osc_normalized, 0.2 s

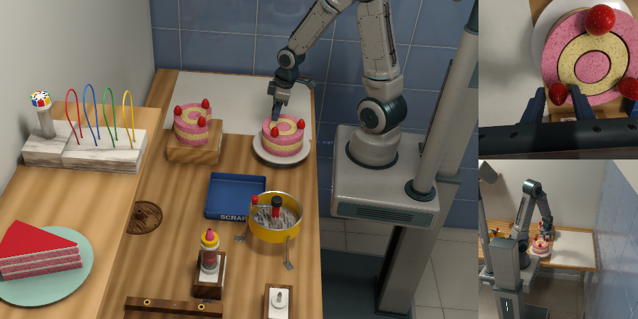R 381 -134 978, 15 2 -99, -9 100 0, 37. Base. Camera 295 1381 2095, 10 -74 -66, -99 -16 3

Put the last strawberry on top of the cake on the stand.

[0.000, 0.000, 0.112, 0.000, 0.000, 0.000, 0.33, 0.000, 0.000, 0.000]
